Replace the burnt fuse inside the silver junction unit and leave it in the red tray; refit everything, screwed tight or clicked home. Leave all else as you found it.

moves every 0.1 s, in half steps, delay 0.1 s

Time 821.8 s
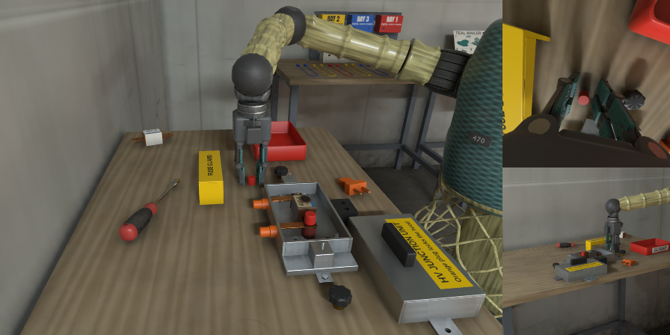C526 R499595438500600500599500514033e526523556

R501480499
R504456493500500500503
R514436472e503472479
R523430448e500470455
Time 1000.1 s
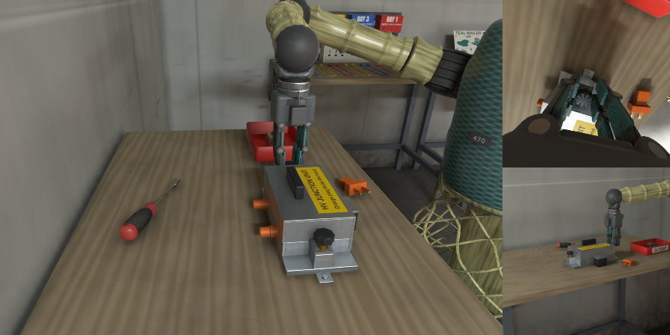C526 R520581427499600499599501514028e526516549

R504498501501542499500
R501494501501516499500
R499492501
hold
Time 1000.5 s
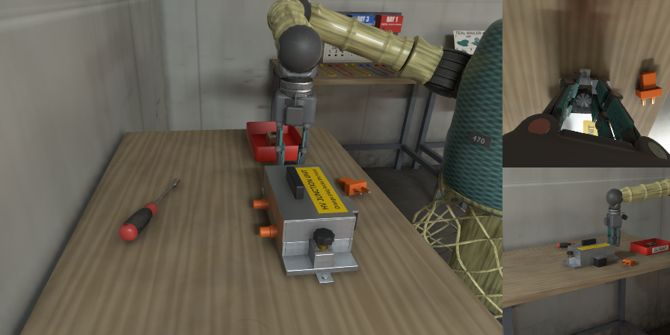C526 R520581428499600500599501489028e527514549

hold
R500496500
R500498500501502499514
R501500499
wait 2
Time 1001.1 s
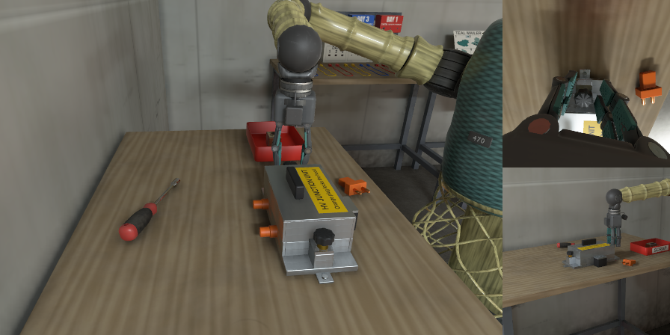C526 R521581428500600500599500489042e527513548

R500498500500498500500
R497498500500484500500
R496498502500472500500e496514504
R494500500500468500500
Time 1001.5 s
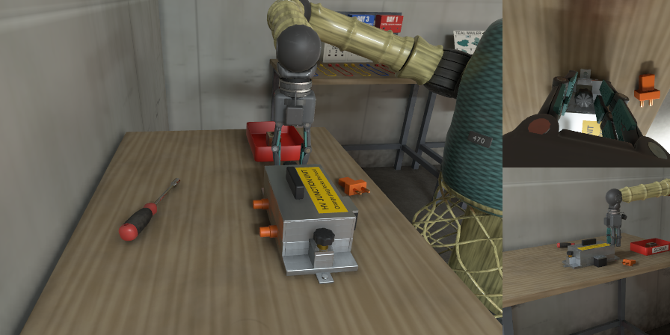C526 R520580428500600500600500496042e527514548

R494502500500472500500
R499500499500482500500
hold
hold
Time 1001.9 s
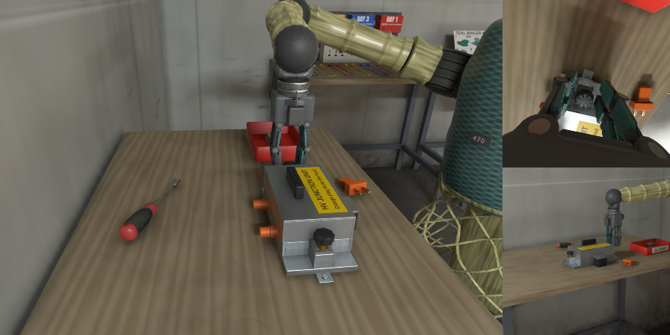C526 R519581428500600500599500513042e527516548

R500498500500500500493
hold
hold
hold
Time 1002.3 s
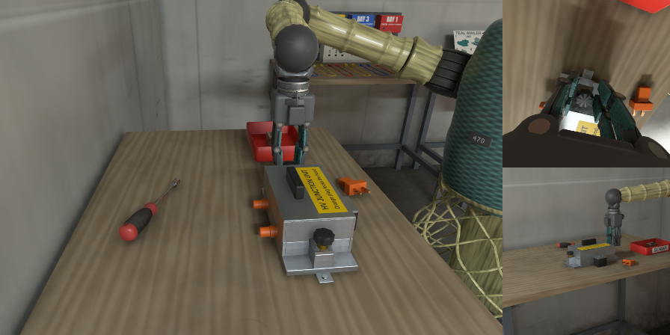C526 R519580428500600500599500514035e527516548

R502502504
R505510521
R506516535
R492510527
R480500504
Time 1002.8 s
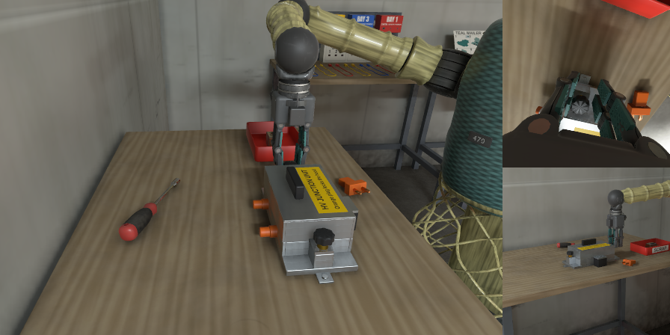C526 R520582432500600500599500513035e527516553

R486498468e494504471
R504500447e492502452
R515502457499502501500e495498463
R518502486e500496492
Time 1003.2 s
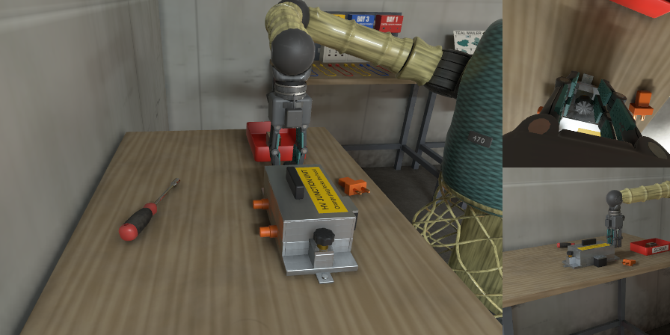C526 R519582428501600500599499514036e526517548

R513500528e503502530
R500498551e507504552
R488496540e505506537
R479494508
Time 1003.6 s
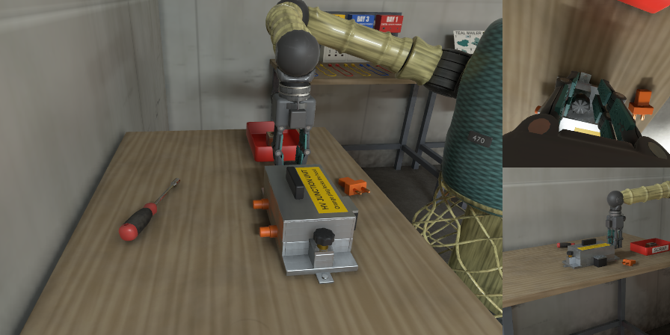C526 R520583431500600500599500513035e527517552

R486498468
R503502449
R513502458
R518502486e500498492
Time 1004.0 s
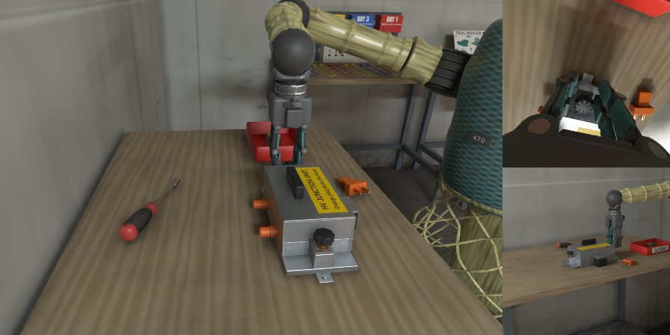C526 R519582428501600500599499514036e526516548

R513502528e503504530
R499500552e505508551
R488498540e505504537
R479496508e500502506
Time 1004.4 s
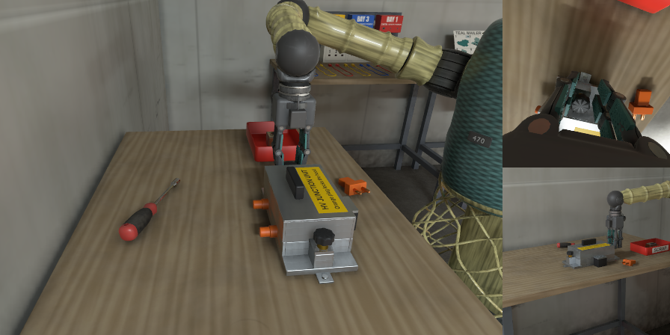C526 R520583431500600500599500513035e527517552

R486498468e496498469
R503502449e493498451
R513502458e495498463
R518502486e500496492
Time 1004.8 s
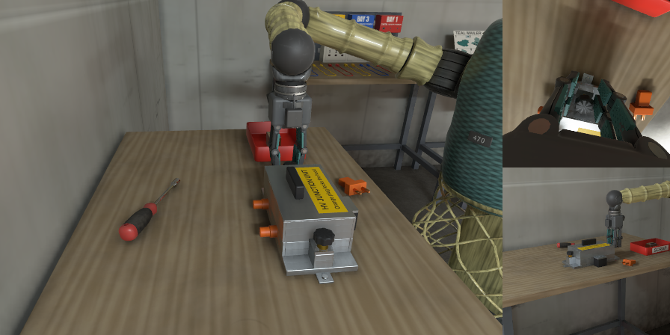C526 R519582428501600500599499514036e526517548

R513500528e504500528
R500498551e507504552
R488496540e505504537
R479494508e500502506
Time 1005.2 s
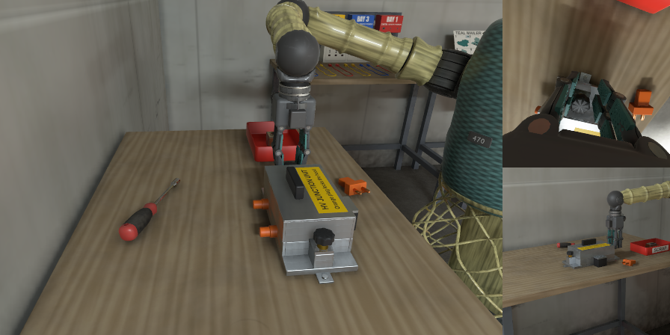C526 R520583431500600500599500513035e527517552

R486498468e496498469
R502502448e493498448
R513502458
R518502486
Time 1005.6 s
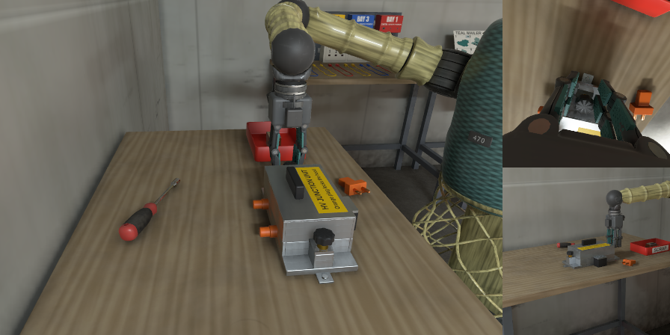C526 R519582428501600500599499514036e526517548

R513502528
R501500552e505506551
R488498540e503508538
R478496510e500504506
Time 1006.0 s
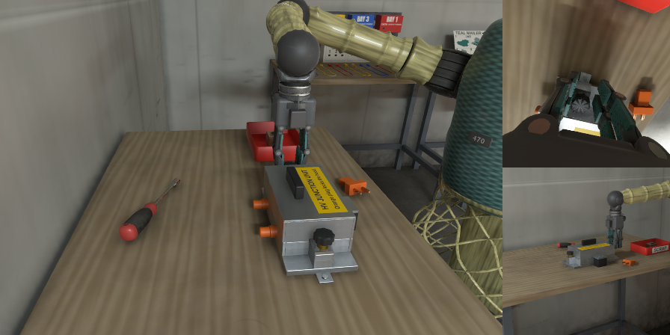C526 R520583431500600500599500513036e527517552

R486498468e496498469
R504500447e493498448
R512500457
R518502486
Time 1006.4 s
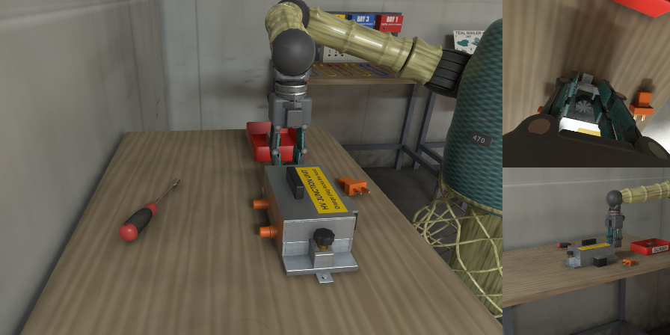C526 R519582428501600500599499514036e526517548

R513502528
R501500552
R486496539e503508538
R481494510
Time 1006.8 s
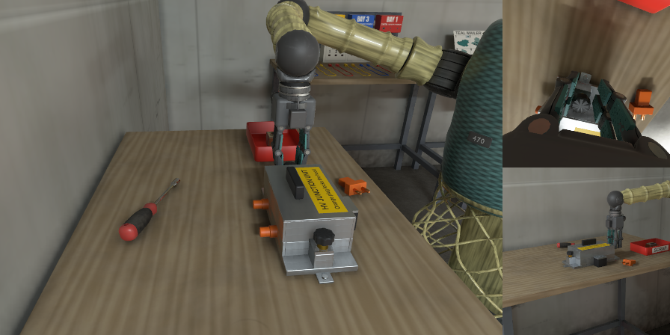C526 R520583431500600500599500513036e527516552

R486500471
R503502449
R515502457
R518502486e500498492
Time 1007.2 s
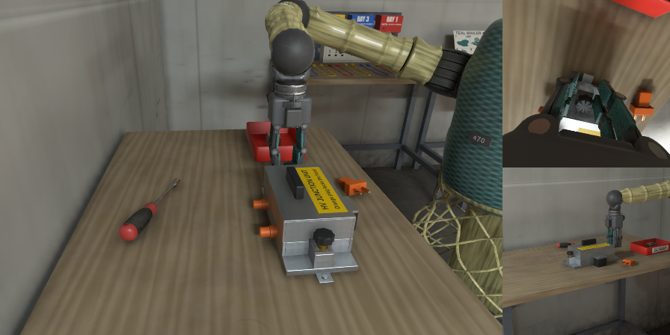C526 R519582428501600500599499514037e526516548

R511502529e503504530
R499500552e505508551
R489496539e505504537
R479494508e500504506
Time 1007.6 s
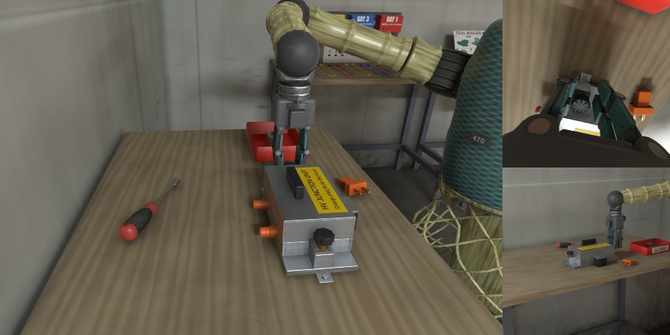C526 R520583431500600500599500513035e527517552

R486498468e494502471
R502502448e493496448
R513502458e497494462
R518502486e500498492
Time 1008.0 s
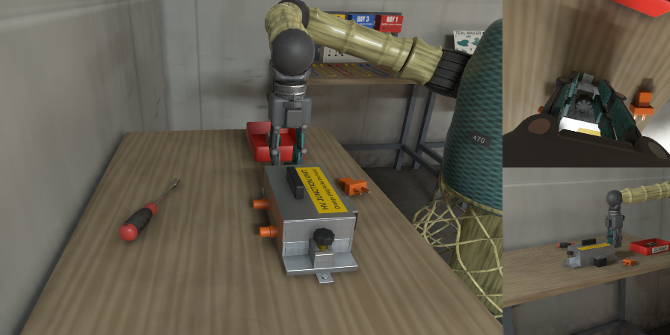C526 R519582428501600500599499514037e526517548

R513500528e504498528
R500498551e507502552
R488498540e505506539
R479494514e501504511
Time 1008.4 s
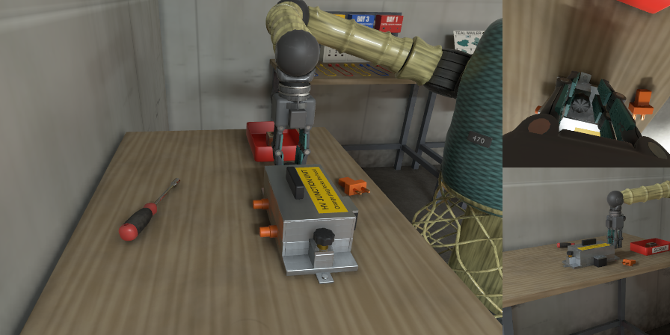C526 R520583431500600500599500513035e527517552

R481496497
hold
hold
R503500473
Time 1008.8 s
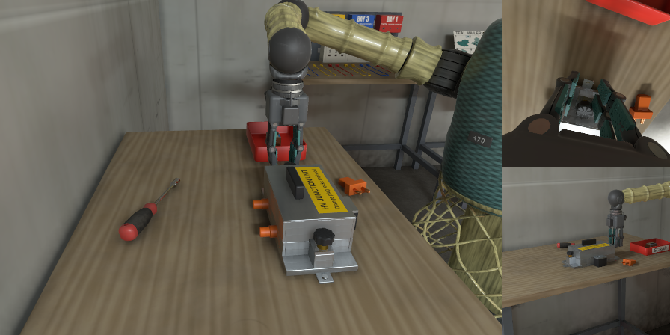C526 R517582432500600500599500513035e527517553

R509502449
R516502452
R518502483e500500492
R513502530e503506530
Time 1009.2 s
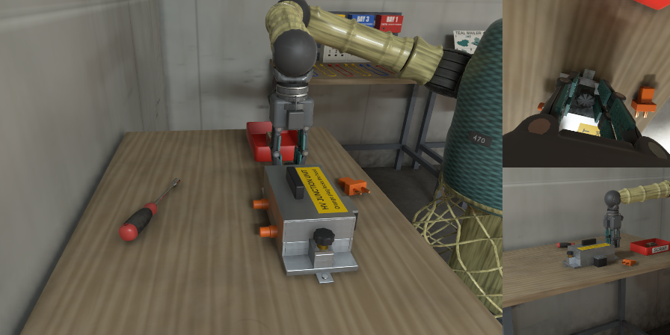C526 R519583426501600501599499514035e526516547

R498500552e505508551
R489498539
R481494507
R486498468
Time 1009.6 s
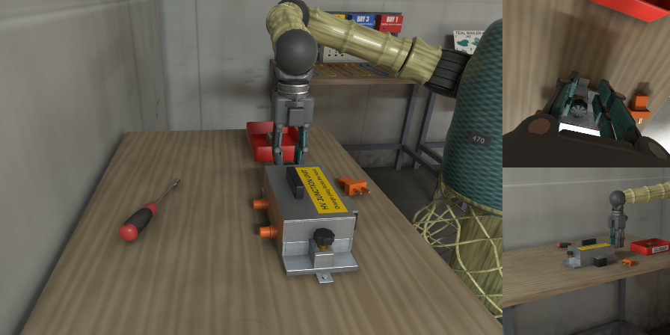C526 R519583433500600500599500513035e527517554

R502502448e493496448
R513502458e494502462
R516502488
R514502529
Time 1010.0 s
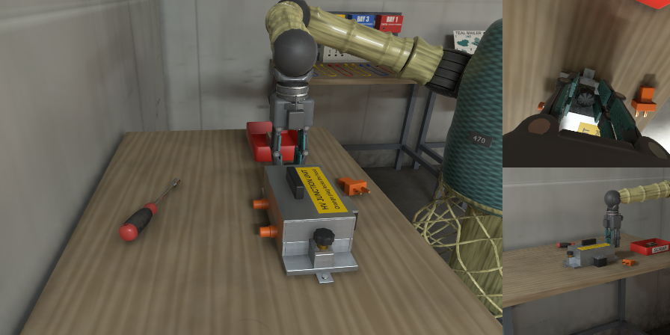C526 R519582426501600500599499514035e526517547

R501498550
R488498537
R479496508
R486498471e494504471
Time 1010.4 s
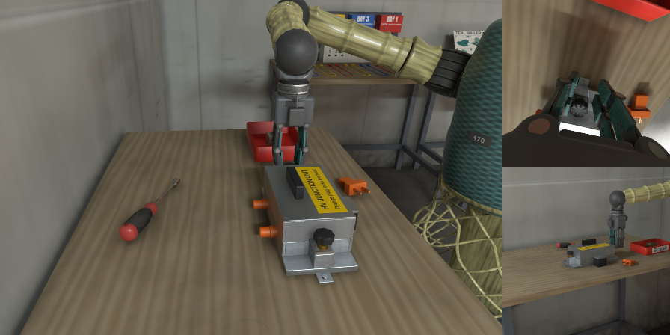C526 R519583433500600499599500513035e527516554

R503502449e492504449
R513502458e495498461
R516502485e500496492
R513500528e504500528
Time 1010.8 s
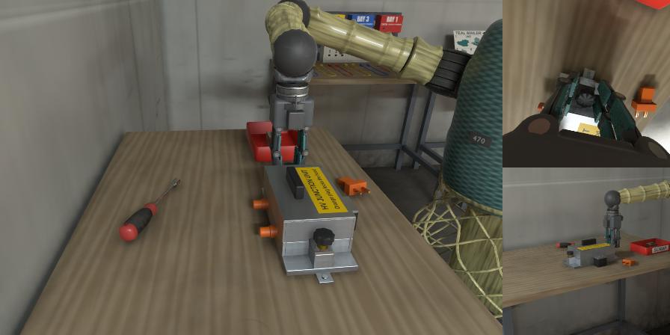C526 R519583426501600501599499514035e526517547

R501498552e507504552
R489496539e505504537
R479494508e500502506
R484498470e496498469
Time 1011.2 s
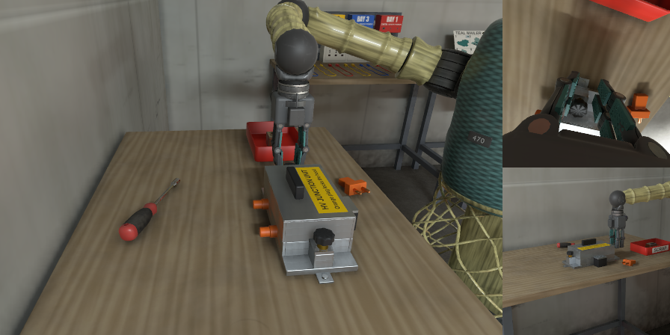C526 R519583433500600499599500513035e527517554

R502502448e493498448
R513502458
R518502486
R513502528
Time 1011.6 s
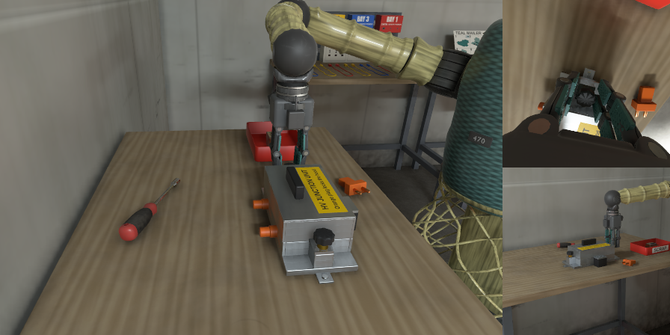C526 R519583426501600500599499514035e526517547

R500500551e505506551
R489498539
R479496508
R484498470
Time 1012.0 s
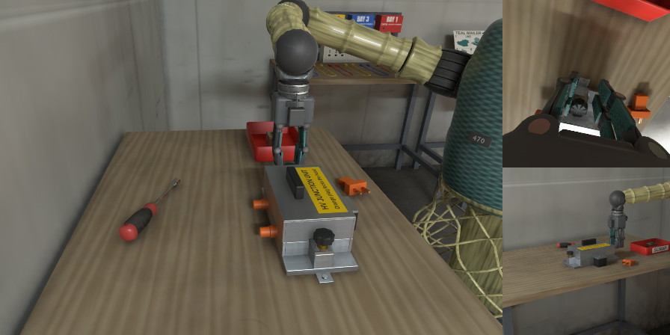C526 R519583433500600499599500513035e527517554

R503500449e493498451
R512500457e494502462
R518502486
R513502528
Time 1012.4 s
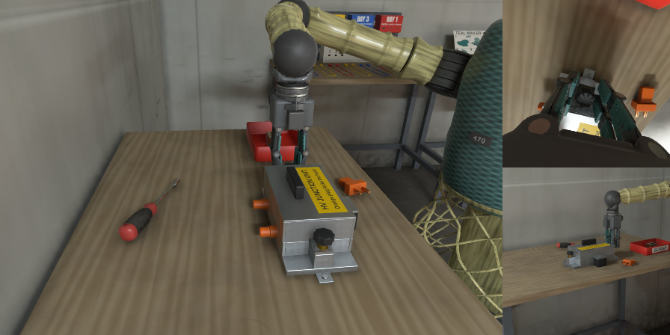C526 R519583426501600501599499514035e526517547

R500500551
R488496537
R481494510
R486498471e494504471
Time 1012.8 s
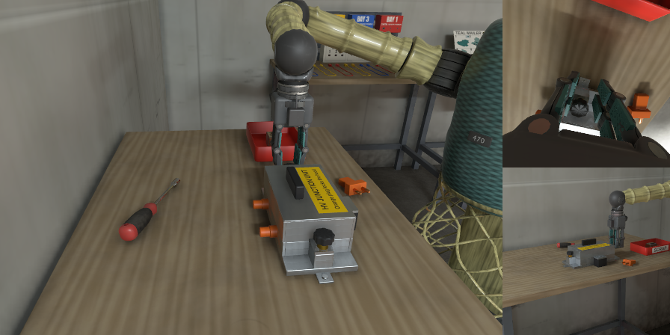C526 R519583433500600499599500513035e527516554

R503502449e492504449
R512502457
R518502486
R513502528
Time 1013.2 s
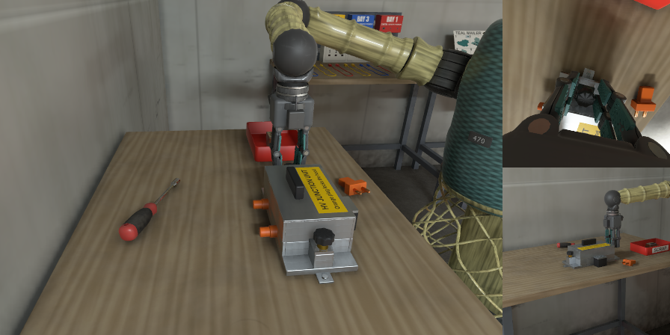C526 R519582426501600501599499514035e526517547

R500500551e506506551
R488496540
R481496512
R486498471
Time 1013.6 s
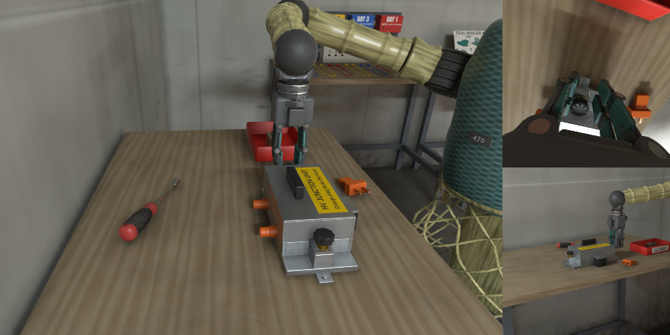C526 R519583433500600499599500513035e527517554

R503502449e493498448
R519502449e494502459
R525502463
R517504505
